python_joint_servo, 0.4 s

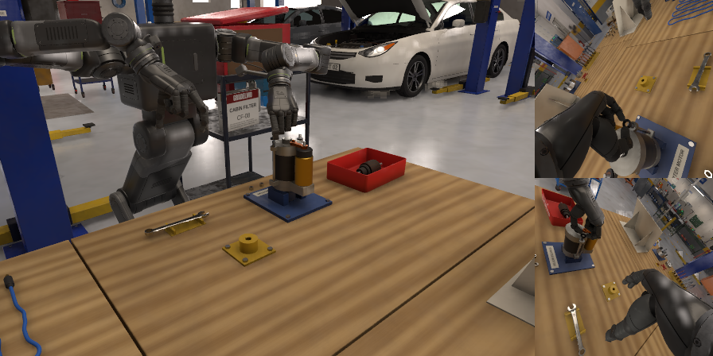R joints 126 73 -114 126 -91 58 -156, 403 -246 1082, 0 0 -100, 87 50 0, 92, tips 15 -7 124, 24 100 125, 6 100 125, -10 40 66, -22 39 59. L joints 82 31 -81 108 63 -66 36, 462 5 999, 0 0 -100, -73 69 0, 4, tips 17 -33 107, 18 -59 108, 7 -44 65, -10 -42 57, -21 -42 52. Torso joints 324. Base. Camera 1147 -740 1312, -64 66 -39, 72 69 -2
right.servo_j([2.201, 1.281, -1.991, 2.196, -1.591, 1.008, -2.715])
right.gripper.move(0.092)
right.move_thumb(0.015, -0.007, 0.124)
right.move_index(0.024, 0.100, 0.125)
right.move_middle(0.006, 0.100, 0.125)
right.move_ring(-0.010, 0.040, 0.066)
right.move_little(-0.022, 0.039, 0.059)
left.servo_j([1.437, 0.543, -1.416, 1.889, 1.101, -1.145, 0.633])
left.gripper.move(0.004)
left.move_thumb(0.017, -0.033, 0.107)
left.move_index(0.018, -0.059, 0.108)
left.move_middle(0.007, -0.044, 0.065)
left.move_ring(-0.010, -0.042, 0.057)
left.move_little(-0.021, -0.042, 0.052)
torso.move(0.324)
base.move(0.000, 0.000, 0.000)

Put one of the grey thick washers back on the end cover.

right.move_ring(-0.010, 0.040, 0.065)
right.move_little(-0.021, 0.039, 0.060)
left.servo_j([1.414, 0.543, -1.427, 1.888, 1.073, -1.129, 0.637])
left.gripper.move(0.000)
left.move_thumb(0.017, -0.035, 0.105)
left.move_index(0.019, -0.054, 0.106)
